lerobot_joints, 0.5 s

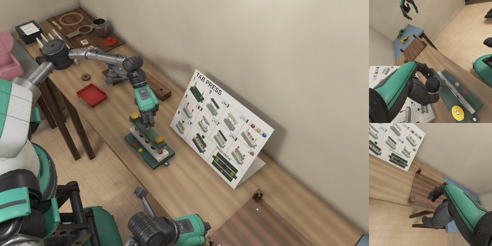R joints 120 94 -86 115 86 -81 22, 440 -411 258, 0 0 -100, 100 -1 0, 50, tips 15 14 124, 24 79 126, 7 79 126, -10 40 66, -21 39 59. L joints 109 47 -92 94 123 -68 -43, 492 91 190, 0 1 -100, -5 100 1, 50, tips 15 -14 125, 24 -79 125, 7 -79 125, -10 -40 61, -22 -40 54. Torso joints 246. Base. Camera 313 -658 1064, 27 58 -77, 91 -42 0
{"right_j1.pos": 119.7, "right_j2.pos": 94.2, "right_j3.pos": -85.6, "right_j4.pos": 115.3, "right_j5.pos": 86.1, "right_j6.pos": -80.6, "right_j7.pos": 21.9, "right_grip.pos": 52, "right_thumb_x.pos": 14.7, "right_thumb_y.pos": 14.4, "right_thumb_z.pos": 123.9, "right_index_x.pos": 24.0, "right_index_y.pos": 79.2, "right_index_z.pos": 125.9, "right_middle_x.pos": 6.7, "right_middle_y.pos": 79.3, "right_middle_z.pos": 125.7, "right_ring_x.pos": -9.9, "right_ring_y.pos": 40.1, "right_ring_z.pos": 65.9, "right_little_x.pos": -21.0, "right_little_y.pos": 39.3, "right_little_z.pos": 59.2, "left_j1.pos": 109.0, "left_j2.pos": 47.1, "left_j3.pos": -92.2, "left_j4.pos": 94.5, "left_j5.pos": 122.6, "left_j6.pos": -68.2, "left_j7.pos": -43.1, "left_grip.pos": 52, "left_thumb_x.pos": 15.2, "left_thumb_y.pos": -13.8, "left_thumb_z.pos": 124.5, "left_index_x.pos": 24.3, "left_index_y.pos": -79.1, "left_index_z.pos": 125.3, "left_middle_x.pos": 6.6, "left_middle_y.pos": -79.2, "left_middle_z.pos": 125.3, "left_ring_x.pos": -10.0, "left_ring_y.pos": -40.2, "left_ring_z.pos": 60.6, "left_little_x.pos": -21.9, "left_little_y.pos": -40.4, "left_little_z.pos": 53.8, "t1.pos": 245.6, "forward.pos": 0.0, "left.pos": 0.0, "turn_left.pos": 0.0}

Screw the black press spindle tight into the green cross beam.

{"right_j1.pos": 119.7, "right_j2.pos": 94.2, "right_j3.pos": -85.5, "right_j4.pos": 115.3, "right_j5.pos": 86.1, "right_j6.pos": -80.6, "right_j7.pos": 21.9, "right_grip.pos": 52, "right_thumb_x.pos": 14.5, "right_thumb_y.pos": 14.5, "right_thumb_z.pos": 123.9, "right_index_x.pos": 24.0, "right_index_y.pos": 79.3, "right_index_z.pos": 125.9, "right_middle_x.pos": 6.7, "right_middle_y.pos": 79.3, "right_middle_z.pos": 125.7, "right_ring_x.pos": -10.0, "right_ring_y.pos": 40.1, "right_ring_z.pos": 65.9, "right_little_x.pos": -21.1, "right_little_y.pos": 39.3, "right_little_z.pos": 59.0, "left_j1.pos": 123.1, "left_j2.pos": 51.9, "left_j3.pos": -105.0, "left_j4.pos": 116.4, "left_j5.pos": 84.6, "left_j6.pos": -57.6, "left_j7.pos": 38.3, "left_grip.pos": 53, "left_thumb_x.pos": 15.4, "left_thumb_y.pos": -13.4, "left_thumb_z.pos": 124.5, "left_index_x.pos": 23.3, "left_index_y.pos": -79.1, "left_index_z.pos": 125.3, "left_middle_x.pos": 6.6, "left_middle_y.pos": -79.3, "left_middle_z.pos": 125.2, "left_ring_x.pos": -10.0, "left_ring_y.pos": -40.1, "left_ring_z.pos": 64.1, "left_little_x.pos": -21.4, "left_little_y.pos": -39.9, "left_little_z.pos": 58.2, "t1.pos": 245.6, "forward.pos": 0.0, "left.pos": -0.1, "turn_left.pos": 0.0}
